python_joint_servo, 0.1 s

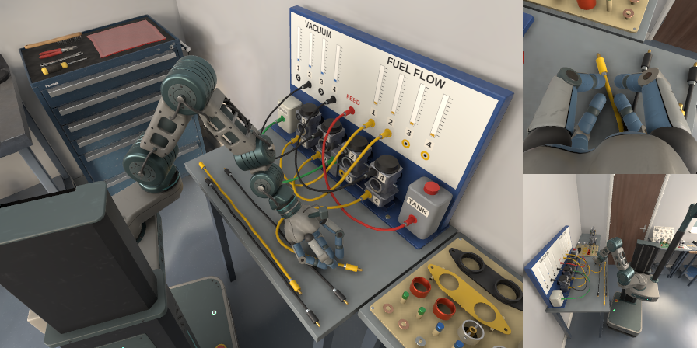R joints 60 55 28 126 19 -16 159, -162 -528 26, -56 -45 -69, -6 86 -51, 26, tips 0 -23 157, 22 0 157, 0 23 156, -23 0 156. Torso joints 549. Base. Camera -591 -283 800, 70 -14 -70, -26 -96 -7
arm.servo_j([1.053, 0.968, 0.484, 2.206, 0.333, -0.285, 2.775])
arm.gripper.move(0.026)
arm.move_thumb(0.000, -0.023, 0.157)
arm.move_index(0.022, 0.000, 0.157)
arm.move_middle(0.000, 0.023, 0.156)
arm.move_ring(-0.023, 0.000, 0.156)
torso.move(0.549)
base.move(0.000, 0.000, 0.000)

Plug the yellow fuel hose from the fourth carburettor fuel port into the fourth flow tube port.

arm.servo_j([1.053, 0.969, 0.481, 2.208, 0.332, -0.281, 2.774])
arm.gripper.move(0.033)
arm.move_index(0.023, 0.000, 0.157)
arm.move_middle(0.000, 0.029, 0.158)
arm.move_ring(-0.025, 0.000, 0.158)
